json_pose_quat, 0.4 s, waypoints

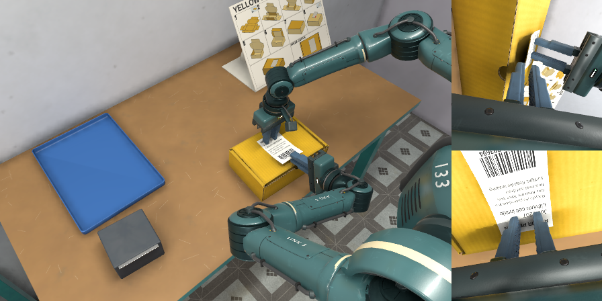R 533 -86 87, 2 0 -100, 10 99 1, 20. L 429 -76 96, 94 -12 -32, 32 -4 95, 8. Base. Camera 108 467 879, 47 -42 -78, -67 -74 -1
{"right": {"position": [0.533, -0.086, 0.087], "rotation": [0.008, 0.051, 0.999, 0.003], "gripper": 0.020}, "left": {"position": [0.429, -0.076, 0.096], "rotation": [0.438, 0.611, 0.536, 0.385], "gripper": 0.008}, "base": [0.000, 0.000, 0.000]}

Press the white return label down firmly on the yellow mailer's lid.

{"right": {"position": [0.534, -0.086, 0.081], "rotation": [0.007, 0.046, 0.999, 0.005]}, "left": {"position": [0.412, -0.052, 0.117], "rotation": [0.361, 0.659, 0.579, 0.317], "gripper": 0.009}}
